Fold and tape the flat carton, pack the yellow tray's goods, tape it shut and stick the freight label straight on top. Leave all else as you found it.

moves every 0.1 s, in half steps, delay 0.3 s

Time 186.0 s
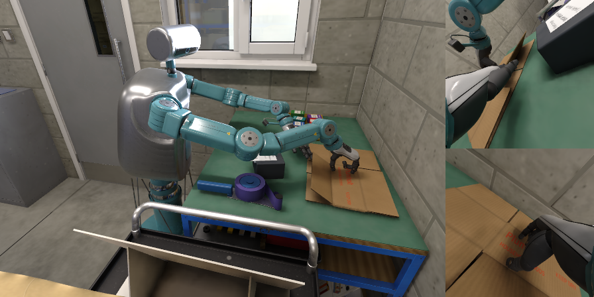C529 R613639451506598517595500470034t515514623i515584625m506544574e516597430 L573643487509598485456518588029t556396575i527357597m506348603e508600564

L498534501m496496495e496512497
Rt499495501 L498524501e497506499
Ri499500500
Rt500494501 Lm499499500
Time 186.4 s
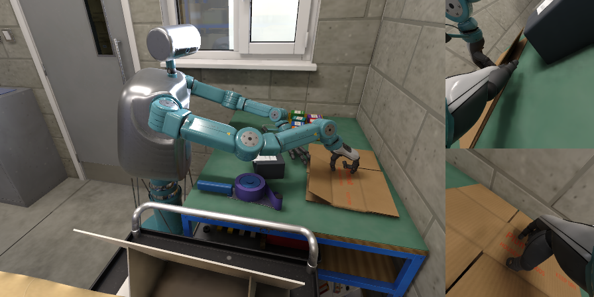C529 R613639451505598517595500470033t514514624i515582625m506544574e516597430 L573651487509598484456518588031t556396575i527357597m503344595e507603564

Lm500500501
Rt500493500 Lm500500502
Lm500500502
Rt500492500 Lm500501502
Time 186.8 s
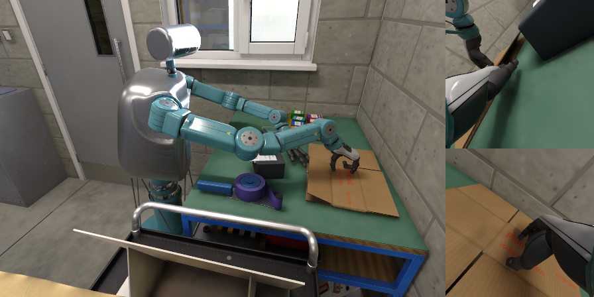C529 R613639451505598517595500470033t515514625i515581625m506544574e516597430 L573653487509598484455518588032t556396575i527357597m502342594e507604564

Rt500492500 Lm501501502
Rt500491500
R497512499 Lm501501501
R496498484502502499500t500491500 Lm501502503
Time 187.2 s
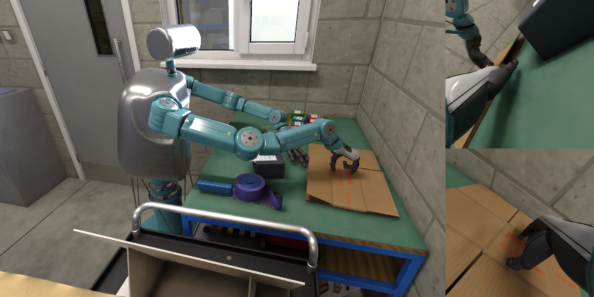C529 R613639451505598517595500470033t515514624i515581625m506544574e516597430 L573654487509598484455518588031t556396575i527357597m503343597e507604564

R495482464505504497500t500492500
R490470436511506495500t500498500i501500500 Lm500502503
R479470414515504494500t500504500e471502421 Lm500504505
R469484399518502495500t500506500e458508409
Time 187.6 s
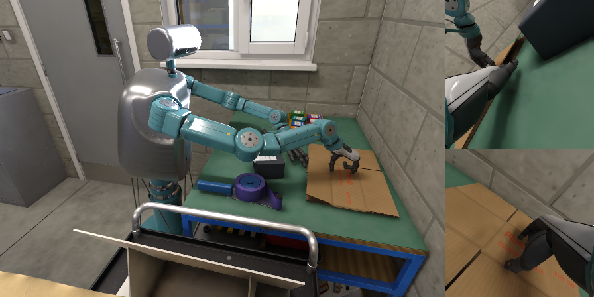C529 R612638449505598518595500469041t515507625i515581625m506544574e516597429 L573654487509598484455518588031t556396575i527357597m504344599e507604564

R461496394517500494500 Lm500503504
R457502394517500494500 Lm500503504
R457500394517500494500
R457502394518500495500
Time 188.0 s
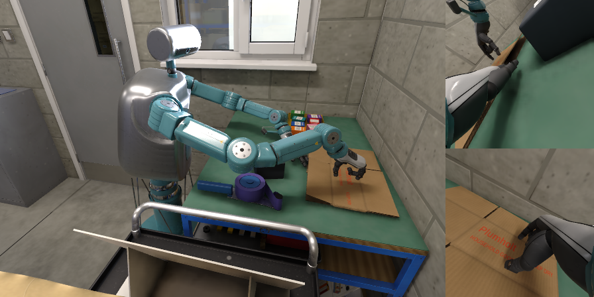C529 R607634431510595528594500467038t515510625i516581625m506544574e510598414 L573653487509598484455518587030t556396575i527357597m504346601e507604565

R459506398518500495500 Lm501504505
R465516414515500494500
R475528434512500496500 Lm501505505
R485536463508500498500 Lm501507507
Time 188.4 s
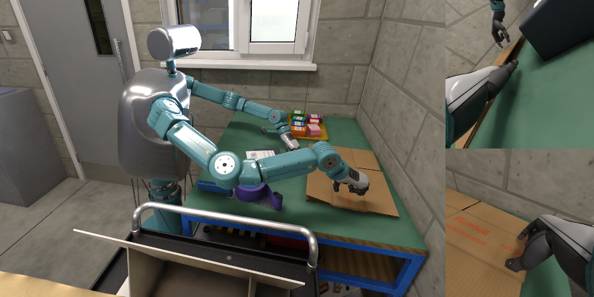C529 R598634409514591540594500467036t515511625i516581625m506544574e498601399 L573653487509598484455519587030t556396575i527357597m504346601e507604565

R495536487 Lm501506505
R501530502502500499500 Lm500502501
R505520509 L499506503m500502502
R505512513
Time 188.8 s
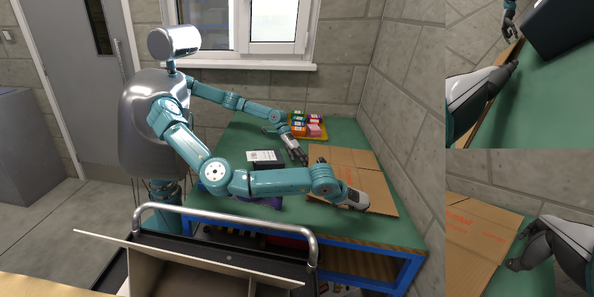C529 R594639397516587547594500467036t515511624i516581625m506544574e492603394 L573653487509598483455519587029t556396575i527357597m504347603e507604565

R506504515 Lm500504504
R506504517 Lm500504504
R506502515503500501500
R504494512508500498500t501501500 Lm500504505
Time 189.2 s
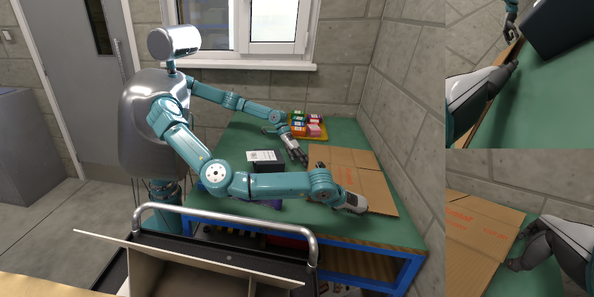C529 R594642399517587547594500467036t515511624i516581625m506544574e492605395 L573653487509598484455519587030t556396575i527357597m504346601e507604565

R503482510513500495500
R502470508517500494500 Lm501504505
R502464508520500492500t503499500i500499500
R503460510527500491500
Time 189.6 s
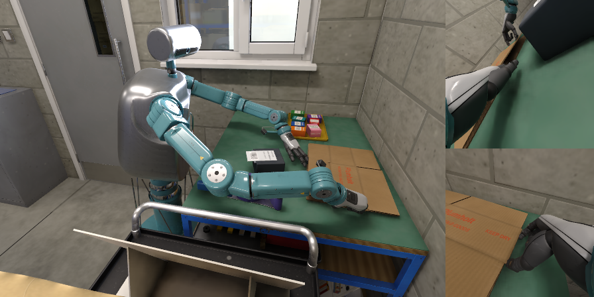C529 R595641401517585550594500467035t513512624i515582625m506544574e492605395 L573653487509598483455519587030t556396575i527357597m504346601e507604565

R505456513530498489500t504499500i500498500
R508450520530498489500i501498500
R510444529529500490500t504498500e502494499
R514440540525500492500t505498500i501498500
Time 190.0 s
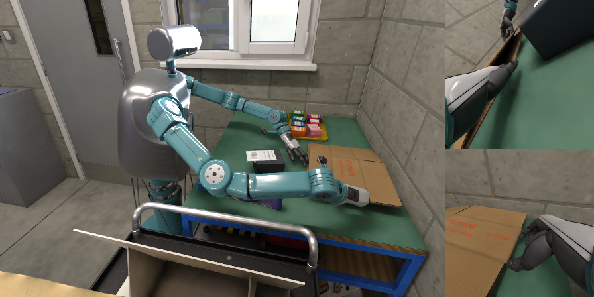C529 R596633403522575563594500467035t513513624i514583625m506544574e492605395 L573653487510598483455519587030t556396575i527357597m504347602e507605565

R515442546521500494500t505498501 Lm502503503
R515456542515500494500t505498501
R513468534510500497500t504498501 Lm503503503
R508482520i500501500
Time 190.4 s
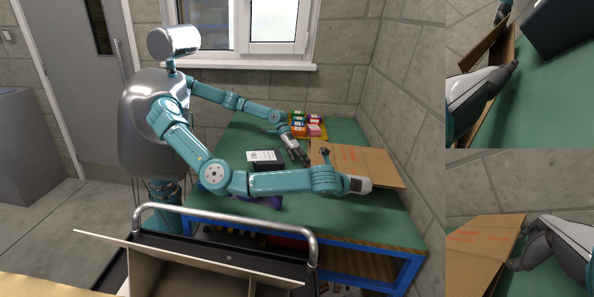C529 R598621409526560575594500467035t514513624i515581625m506544574e492604395 L573653487510598483455519587029t556396575i527357597m503347602e507604565

R504494512502500499500 Lm503503504
hold
Rt501500500
R503496505
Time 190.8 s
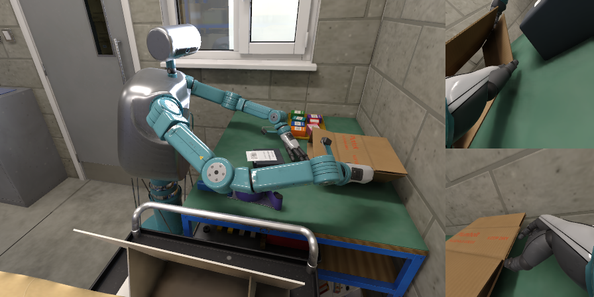C529 R600615414527556579594500467037t517511625i515581625m506544574e494604396 L573653488509598483455519587030t556396575i527357597m504347602e507604565

R510488520502498499500t500501500 L499506498
R517478538502494499500
R526466563 L499508498
R530454581500498500500
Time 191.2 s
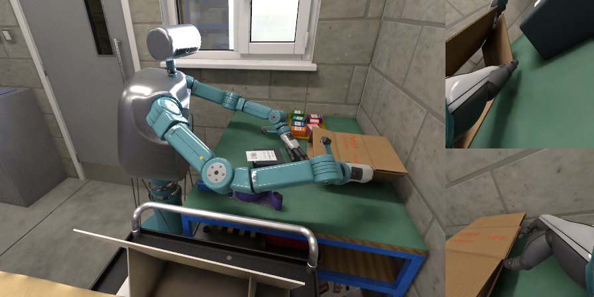C529 R600615415527555579595500467037t516511625i515582625m506544574e494604396 L573653488510598483455519587030t556396575i527357597m504346602e507604565

R531454592496498502500t501501499 Lm502503504
R531462596491500505500
R532474598488500504500 Lm502505505
R533486600487500502500 Lm502507507
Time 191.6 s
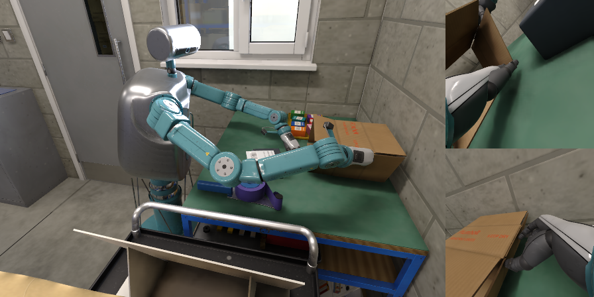C529 R605607429525555580596500471037t515511625i515582625m506544574e499602401 L573654488510598483455520587030t556396575i527357597m505346601e507605565

R531502601488500504500t501501500 Lm501506506
R531514601488502504500 L497506499m501505505
R530526595488502504500t501501501
R528534585488500504500t500500501
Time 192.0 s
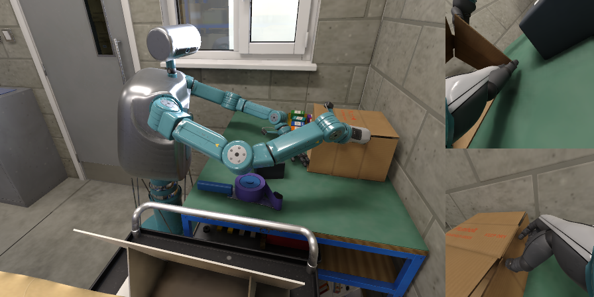C529 R611603449523562575596500471036t515512624i515582625m506544574e508598410 L573654487510598483455520587030t556396575i527357597m505346601e507605565

R521536568490500503500
R515532551492500502500 Lm501506506
R510520529
R506510512 Lm501506507
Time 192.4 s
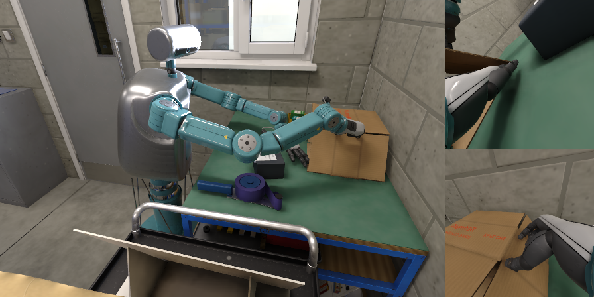C529 R617608468521569570596501471036t515512625i515582625m506544574e515595423 L573654487510598483455520587030t556396575i527357597m505345600e507605565

hold
R501502502
Lm502507508
hold
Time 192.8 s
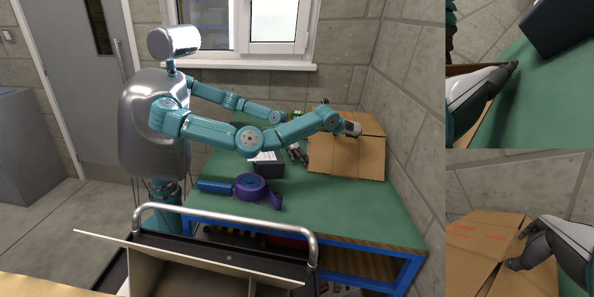C529 R619612474521571568596500471036t515512625i515582625m506544574e517595430 L573654487510598483455519587030t556396575i527357597m504345600e507605565

Rt500500499
hold
Lm501507507
hold
Lm501507508
hold
Ri500499500
Lm502506507
Lm502506506
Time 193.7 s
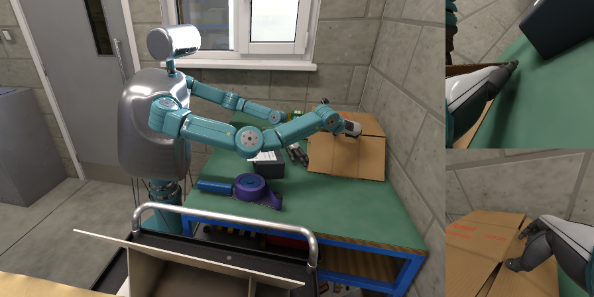C529 R619612474521570568596500471036t515512624i515582625m506544574e517595430 L573654487510598483455520587030t556396575i527357597m504346601e507605565

Rt500500501
hold
Lm502507507
Lm502508508
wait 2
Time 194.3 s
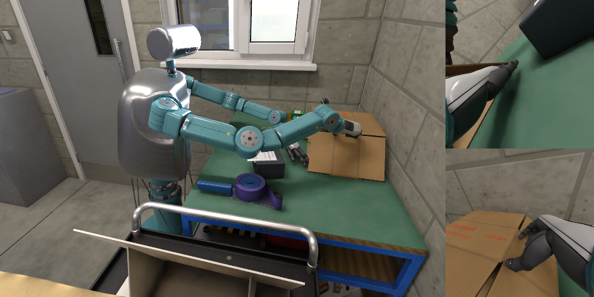C529 R619612474521570568596500471036t515512625i515582625m506544574e517595430 L573654487510598483455520587030t556396575i527357597m504346601e507605565

hold
hold
Rt499499499i500501500
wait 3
Rt500500501 Lm501507508
hold
Lm501508508
hold
Rt501501500
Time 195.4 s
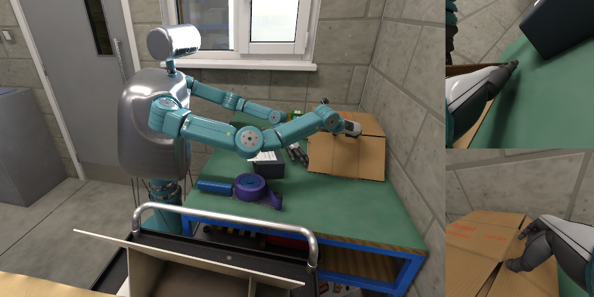C529 R619612474521571568596500471037t515511624i515582625m506544574e517595430 L573654487510598483455520587030t556396575i527357597m504346602e507605565

hold
Ri500499500
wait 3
R500502500t501501499
R500498496e499496489
R494486476502500499500e495494473 Lm502507508
R488470450505500497500
